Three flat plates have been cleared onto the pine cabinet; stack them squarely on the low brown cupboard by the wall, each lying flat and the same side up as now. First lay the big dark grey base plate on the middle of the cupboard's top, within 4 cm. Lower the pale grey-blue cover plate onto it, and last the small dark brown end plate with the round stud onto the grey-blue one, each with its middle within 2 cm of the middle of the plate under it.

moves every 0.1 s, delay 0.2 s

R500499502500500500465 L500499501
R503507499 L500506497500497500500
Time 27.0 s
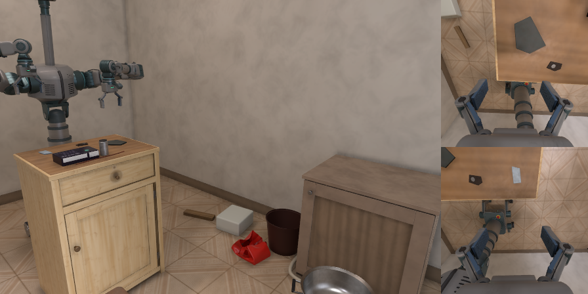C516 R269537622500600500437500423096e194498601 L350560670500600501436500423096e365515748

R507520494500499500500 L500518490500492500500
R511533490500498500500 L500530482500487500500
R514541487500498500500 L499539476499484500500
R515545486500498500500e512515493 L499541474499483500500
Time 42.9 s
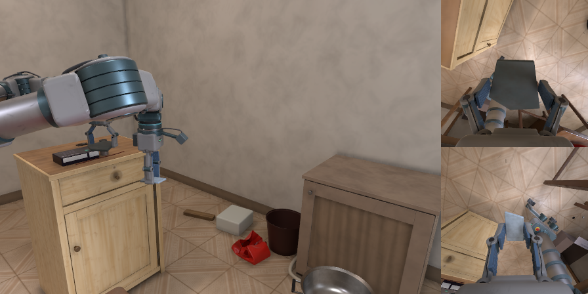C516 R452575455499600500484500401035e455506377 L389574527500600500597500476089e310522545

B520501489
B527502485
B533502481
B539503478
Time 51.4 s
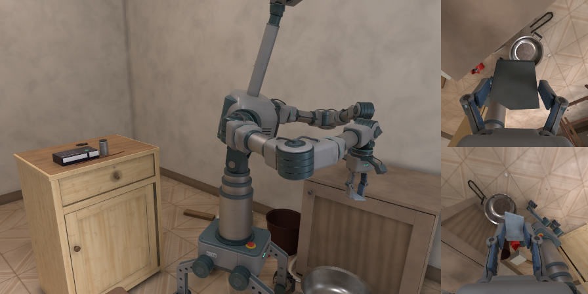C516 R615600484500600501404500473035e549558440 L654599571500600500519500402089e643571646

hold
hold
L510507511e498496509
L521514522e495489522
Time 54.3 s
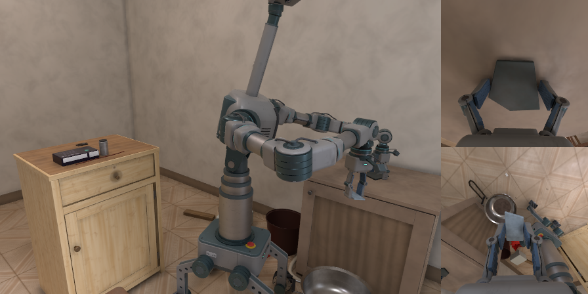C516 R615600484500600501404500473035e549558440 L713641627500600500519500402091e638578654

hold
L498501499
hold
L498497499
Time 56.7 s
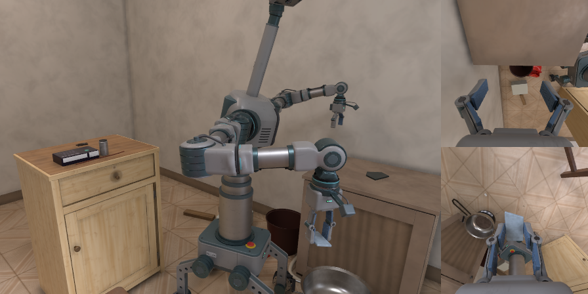C516 R561601417500600501404500473035e483555438 L665583679500600499428499431096e592551704

R489500487 L490490511501506500500
R497499496 L496496505
R500499500499500500500
L500499500
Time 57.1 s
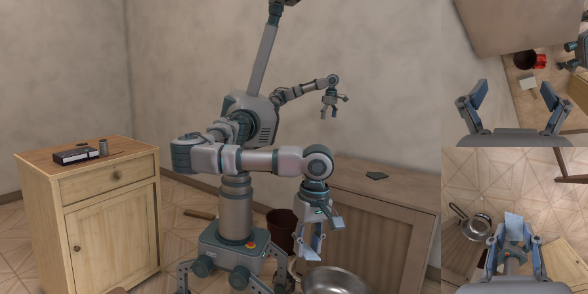C516 R553602408500600501404500473035e480554439 L659576686500600500419500441096e587551706

hold
hold
R500498501
hold
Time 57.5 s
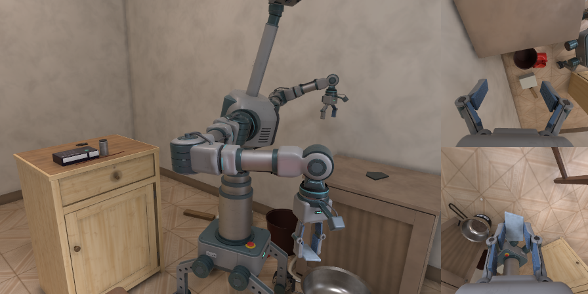C516 R554602408500600500404500473035e480554439 L659576686500600500419500441096e588551706

hold
R500499500
hold
hold
B499500503
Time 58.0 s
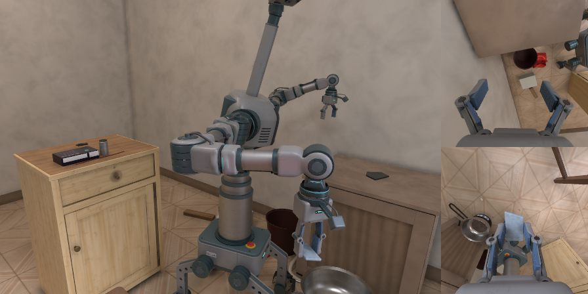C516 R554602408500600500404500473035e480554439 L659576686500600500419500441096e588551706

B498499512
B496497524
B494495536
B492494547
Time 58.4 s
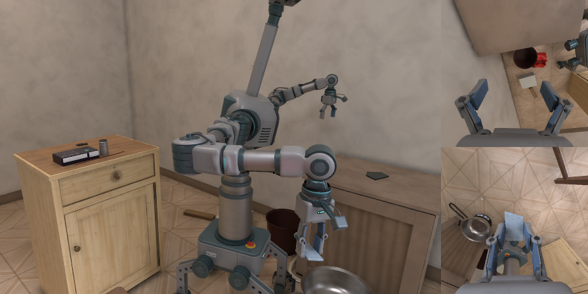C516 R558602408500600500404500471035e484554437 L656576689499600500421500439096e582551708

B490493558
B488492566
B487491572
B487491575
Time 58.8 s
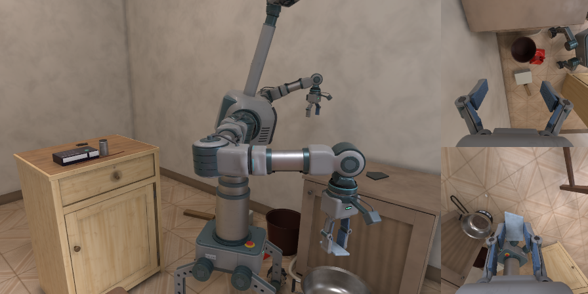C516 R579602415500600500410500457035e503554432 L633576708499600500431500428096e555551715

R499499500 B487490577
B487490577
B488490574
B489491569
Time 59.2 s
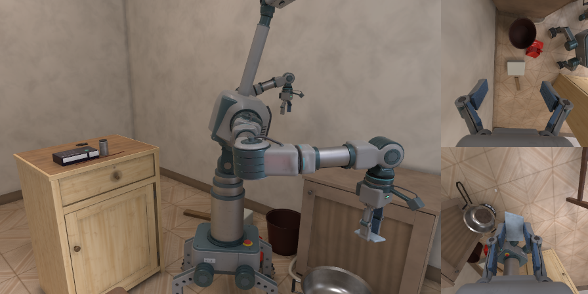C516 R607601431500600500422500437035e531554430 L594576728500600500449499414096e516551718

B490492562
B491494552
B493495542
B495497530
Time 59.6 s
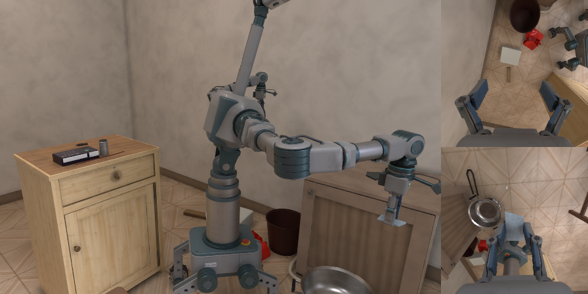C516 R629601449500600500436500423035e553554433 L558576738500600500467500406096e485551713

B497498518
B499499508
B500500507
B501500514
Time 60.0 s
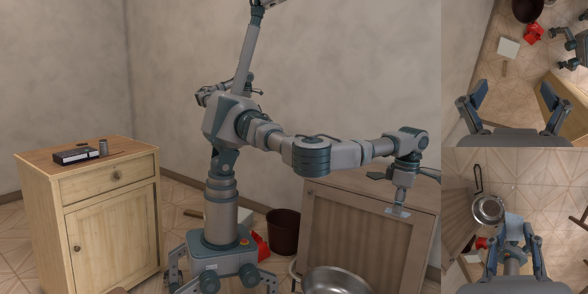C516 R637602458500600500442500418035e560554435 L542576740500600500474500403096e474551710

B501500525
B502500534
B502501543
B503500551
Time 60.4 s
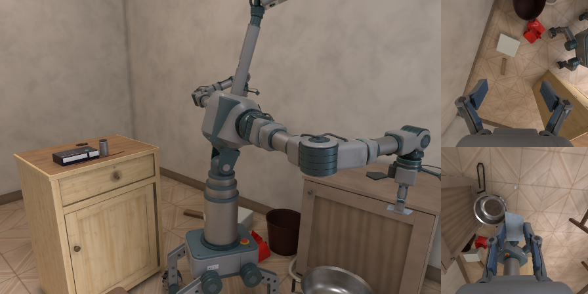C516 R643602465500600500447500415035e569554440 L533576742500600500480500402096e465551708

B503500558
B503500565
B503501571
B504501574
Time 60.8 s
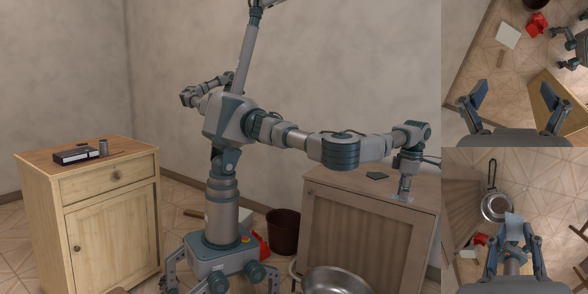C516 R659602490500600500461500408035e592554454 L506576745500600500496500400096e443551700

B504501578
B504500580
B504500582
B504500582
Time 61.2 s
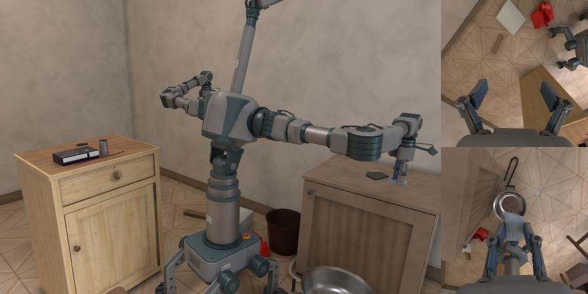C516 R674602528500600500483500401035e618554478 L468576742500600500519500402096e416551684

B504501581
B504501579
B504501576
B504500571
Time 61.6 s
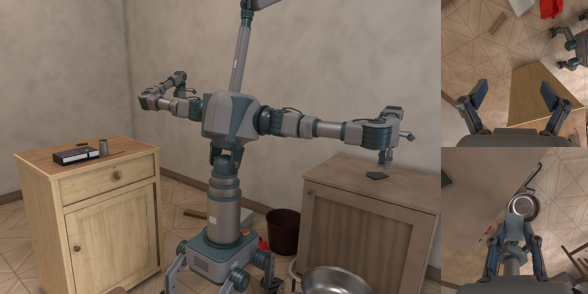C516 R681602572500600500507500400035e638554510 L428576729500600500542500409096e392551660

B504500565
B503500559
B502500552
B502500544
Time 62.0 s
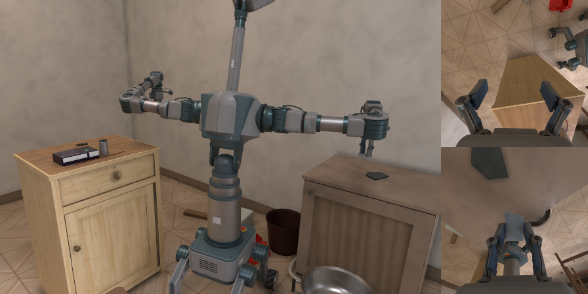C516 R678601610500600500528500404035e648554539 L398576711500600500560499420096e378551637

B502500536
B502500527
B501500518
B500500508
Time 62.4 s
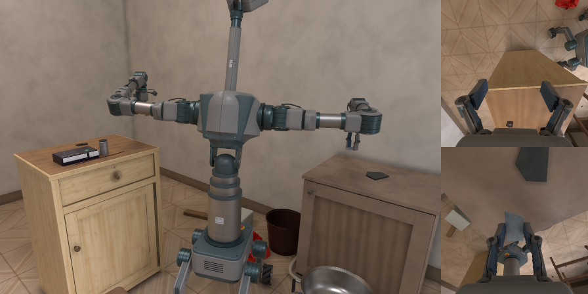C516 R672601631500600500540500408035e652554555 L382576698500600500569499428096e372551623

hold
hold
hold
hold
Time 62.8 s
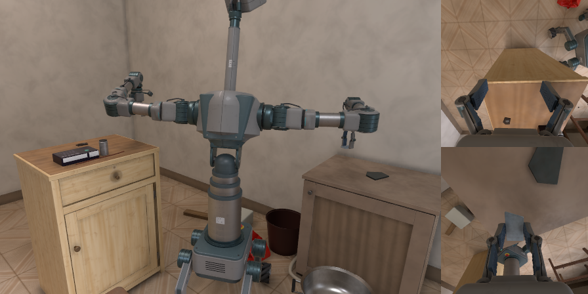C516 R671601635500600500542500409035e652554557 L379576695500600500571500430096e371551621

hold
R510504495
R522510491
R531515488
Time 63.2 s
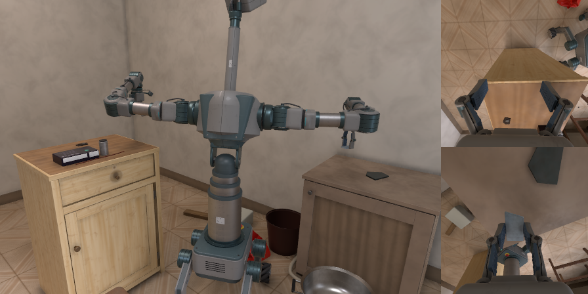C516 R671602635500600500542500409035e652554557 L379576695500600500571500430096e371551621

R536517487
R539518486
R540519486500499499500
R539518486
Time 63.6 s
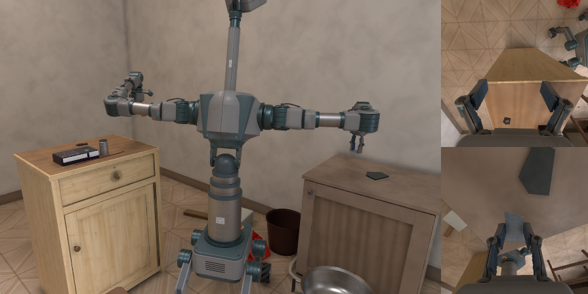C516 R685609630499600500542500409035e652555558 L379576695500600500571500430096e371551621

R537517486
R529513489
R521509492
R511504495
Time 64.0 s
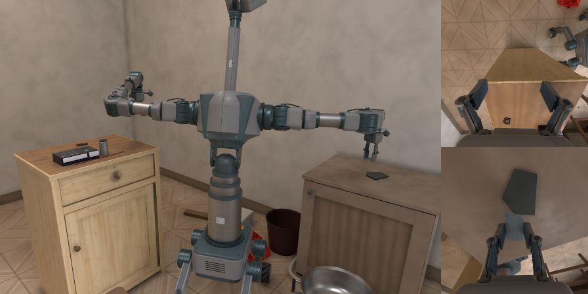C516 R701617625499600500542500409035e653557562 L380576695500600500571500430096e371551621

hold
hold
hold
R505512503
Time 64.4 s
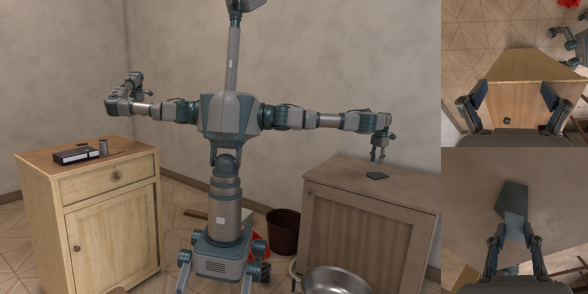C516 R705619623500600500542500409035e653557563 L380576695500600500571500430096e371551621

R511524507
R511528508
R509525505
R505519502
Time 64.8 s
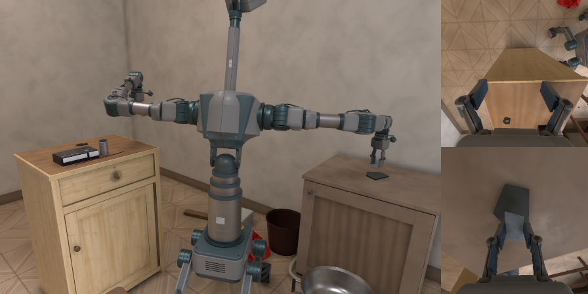C516 R708626625499600500542500409035e654560569 L380576695500600500571500430096e371551621

R502515500
R500513500500499499500
R499512500
R500506499
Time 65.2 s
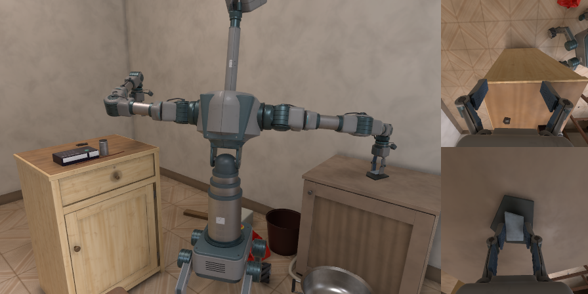C516 R710635627500600500542500409035e654563573 L380576695500600500571500430096e371551621

R500505499
hold
hold
R500501499
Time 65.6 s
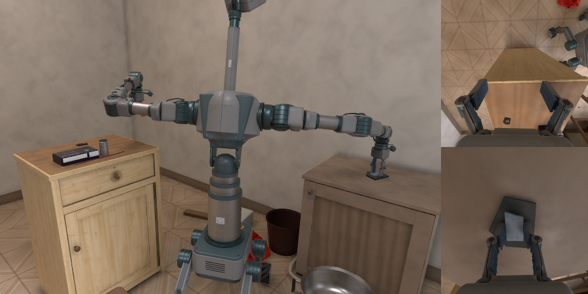C516 R710636627500600501543501410035e654563573 L379576695500600500571499430096e371551621

R500498499499500500518
R500497499
hold
hold
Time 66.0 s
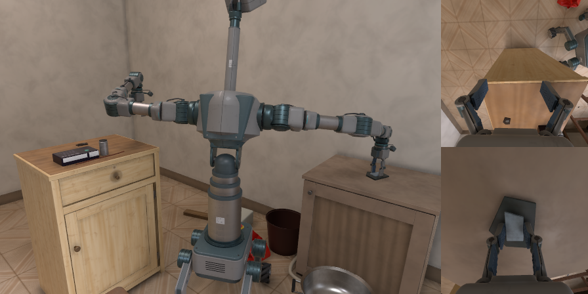C516 R710636627500600500543500410044e654563573 L380576695500600499571500430096e371551621

R499496499 L497499497500500500467
R499485500 L487500489500501500500
R498473501 L475500479500502500500e498490476
R489468503 L464500470500503500500e499481465
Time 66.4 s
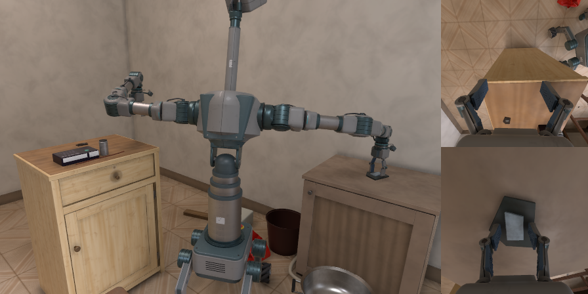C516 R711634627500600500543500410053e654563572 L378576693500600499571500429088e371550619

R478470506 L459500466500503500500e502473461
R466476510 L457500464500503500500e505471463
R457481513 L456500464500503500500e505480469
R453484515 L456500465500503500500
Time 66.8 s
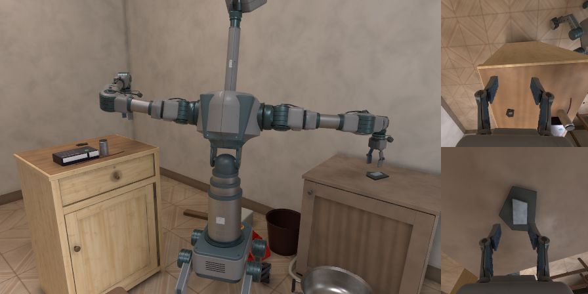C516 R702622629501600500543500410053e654559566 L361577679500600499567499426063e372540603

R452484515 L456500465500503501500
R452484515 L457501464500503501500
R451484515 L457501464500503501500
R452484515 L457502464500503501500
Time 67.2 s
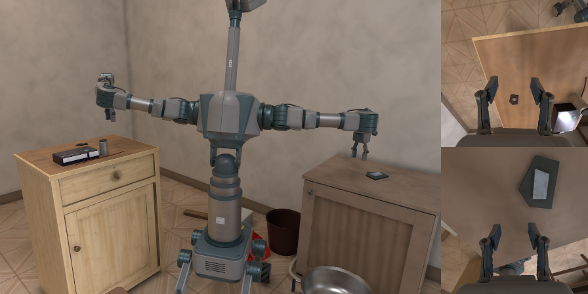C516 R682615636501600500543499410053e653556561 L343577664500600500564500423063e373537593

R452484515 L458505465500503501500
R453484515500500502500 L462515468500503500500
R454485514 L466524471499503500500
R462488512 L474526478499502501500
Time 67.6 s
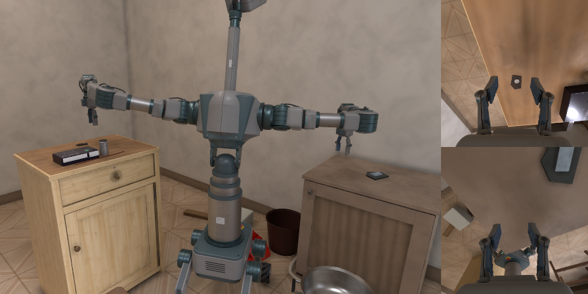C516 R662609642501600499543499410053e653556562 L325581650501600501560500420063e374538588

R473491508 L483521485
R485495504 L491511493500501501500
R495498501 L498503498
hold
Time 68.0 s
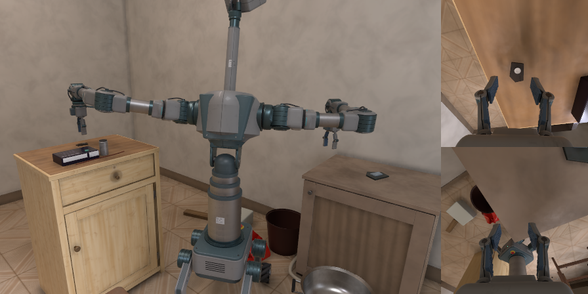C516 R650605646501600499543499410053e654557566 L316591643501600500558500419063e373541588

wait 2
L500498499
R501500499
hold
R501500499
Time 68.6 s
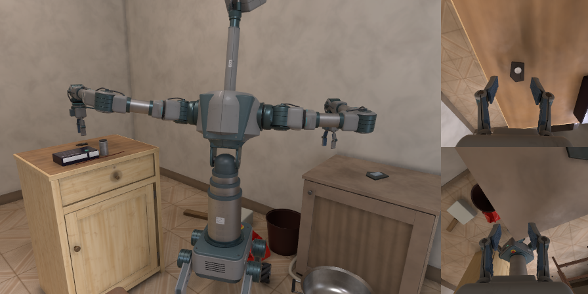C516 R650605646500600499543499410053e654557567 L316591643500600500558500419063e373541588

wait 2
R501499499
L502504498
L504513496
L504519496
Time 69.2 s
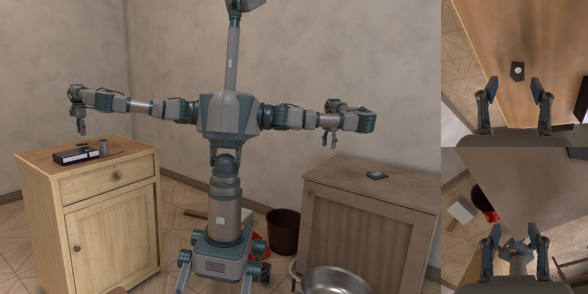C516 R650605646500600499543499410053e654557567 L316591643500600500558500419063e373542588

L504519496
L503516497500501500500
L502513498
L501511499
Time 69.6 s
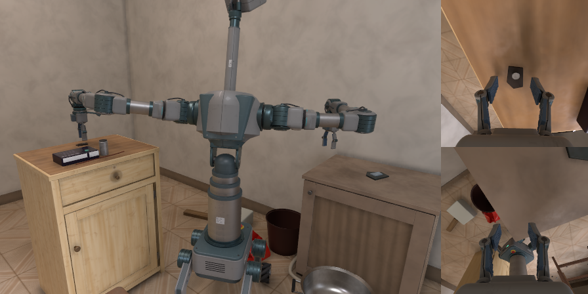C516 R650605646500600499543499410053e654557567 L318599642500600500558500419063e374544585

L500510499
L500507499
hold
hold
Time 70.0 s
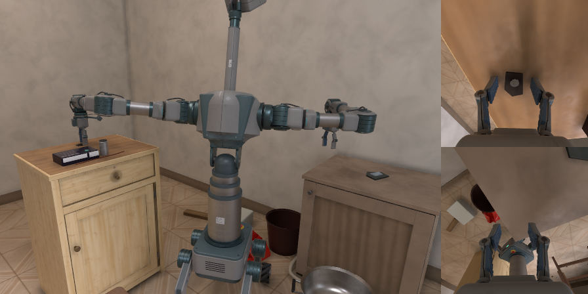C516 R650605646500600499543499410053e654557567 L318605642500600500558500418063e373546585

hold
L501502499
L501504499
hold
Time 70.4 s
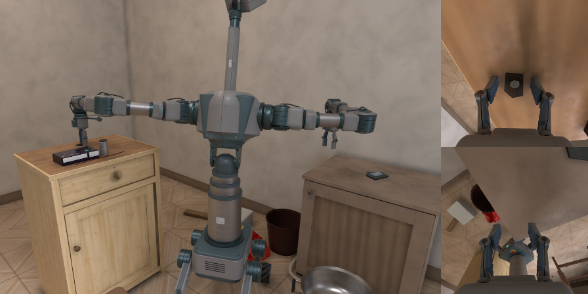C516 R650605646500600499543499410053e654557567 L318605642500600500558500418064e373546585

L500504500500500500500
hold
hold
L500499500
L500495500500500500490
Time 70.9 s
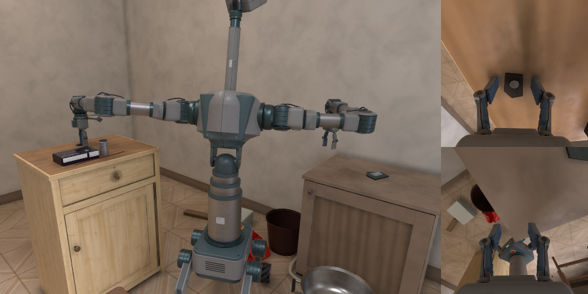C516 R650605646500600499543499410053e654557567 L318605642500600500558500418064e373546585

L500494499500500500470
hold
hold
hold
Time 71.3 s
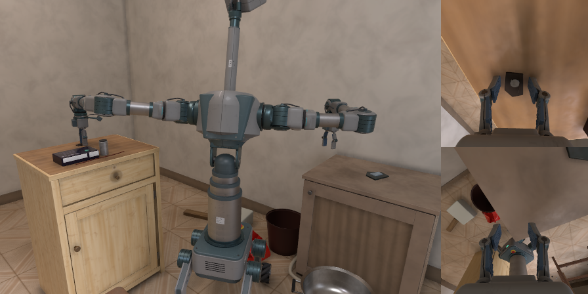C516 R650605646500600499543499410053e654557567 L318604642500600500557500418037e374545585

hold
L501496500
L501486500500497500500
L501474499500494500500
L501465498500489500500
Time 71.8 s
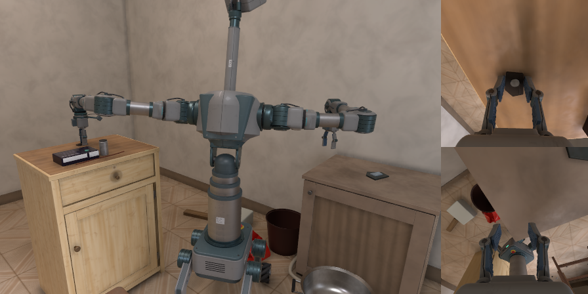C516 R650605646500600499543499410053e654557567 L318602642500600500559500419037e374545585

L502462500500484500500
L506464504500481500500
L512468509500480500500
L523477520500482500500
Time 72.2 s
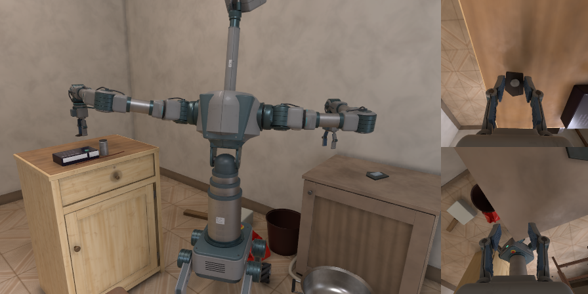C516 R650605646500600499543499410053e654557567 L319587643500600500575500433037e374539586

L534485529501484500500
L541491535501485500500
L542494535501485499500
L542495535500486499500
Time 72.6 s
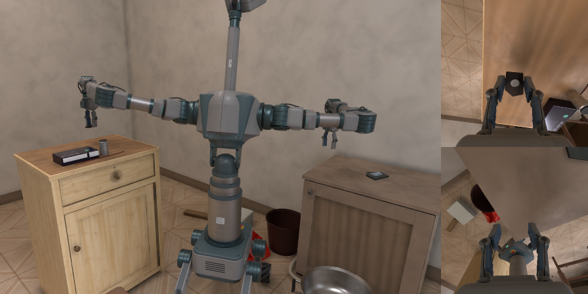C516 R650605646500600499543499410053e654557567 L332580654499600500589501454037e375535587

L542495536501486499500
L542495536501486499500
L541495535501486499500
L542495535501485499500
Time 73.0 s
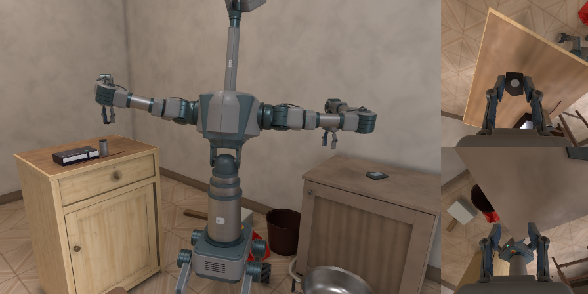C516 R650605646500600499543499410053e654557567 L350578670499600500597501474037e374534594

L541495535501485499500
L541495535500486499500e496511536
L540495534500486499500e497515538
L533496528501488500500
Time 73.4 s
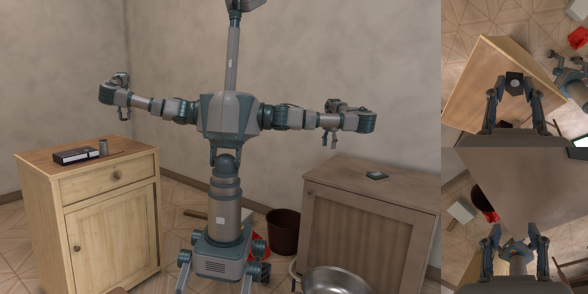C516 R650605646500600499543499410053e654557566 L368576685500600499600500496037e372536607

L524497520501491500500
L513497510
hold
hold
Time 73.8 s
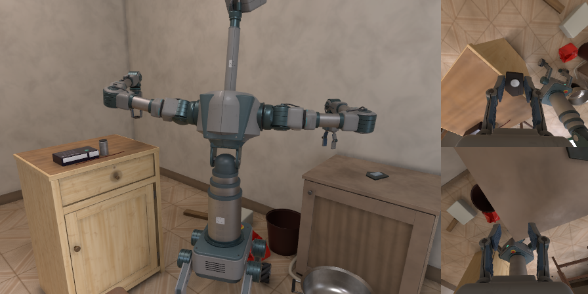C516 R650605646500600499543499410053e654557566 L378575695500600500600501509037e372540618

hold
hold
hold
B500500495
B499500487
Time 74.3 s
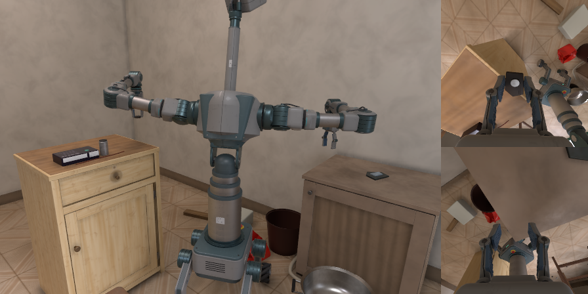C516 R650605646500600499543499410053e654557566 L378575695500600500600500509037e372540618

B498500477
B498499468
B498499459
B497499450
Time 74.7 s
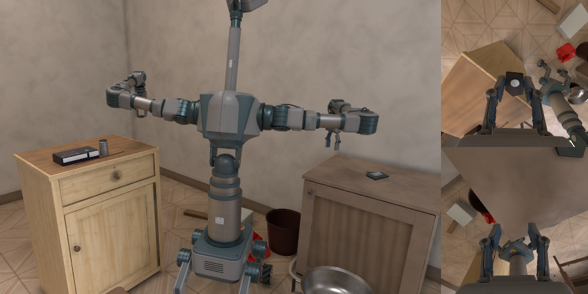C516 R654605636500600499537499407053e653557556 L386575702500600500600500502037e375540626

B496499442
B496499436
B496499430
B496499426
